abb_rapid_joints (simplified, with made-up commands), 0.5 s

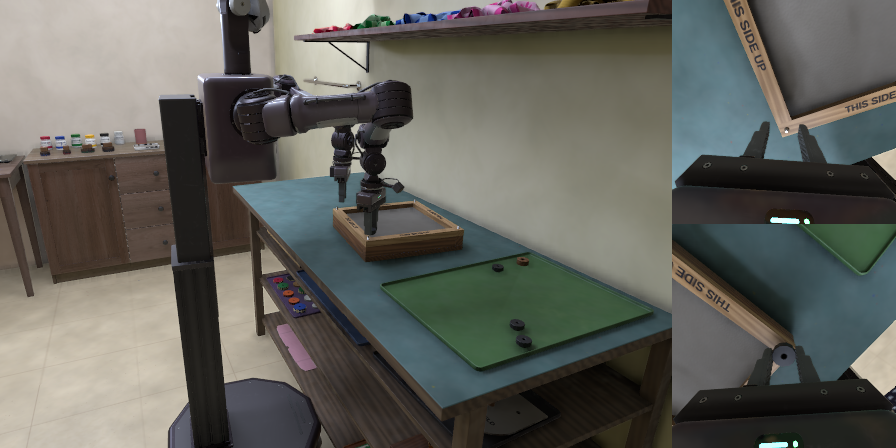R joints 99 26 -116 108 -67 1 -143, 417 -85 108, 0 0 -100, -72 -69 0, 32. L joints 98 52 -113 110 -73 -1 121, 434 233 118, 0 0 -100, -44 -90 0, 40. Torso joints 825. Base. Camera -109 -1339 608, 29 89 -34, 95 -31 0
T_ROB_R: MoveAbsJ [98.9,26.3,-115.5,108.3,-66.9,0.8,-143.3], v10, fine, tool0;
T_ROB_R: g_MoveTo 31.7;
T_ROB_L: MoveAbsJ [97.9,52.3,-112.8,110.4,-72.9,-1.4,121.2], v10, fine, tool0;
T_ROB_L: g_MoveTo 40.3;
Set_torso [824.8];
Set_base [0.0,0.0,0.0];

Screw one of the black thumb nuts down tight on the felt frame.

T_ROB_R: MoveAbsJ [97.8,25.5,-115.8,108.4,-66.3,-0.5,-142.4], v30, fine, tool0;
T_ROB_R: g_MoveTo 0.0;
Set_base [0.0,-0.1,0.0];
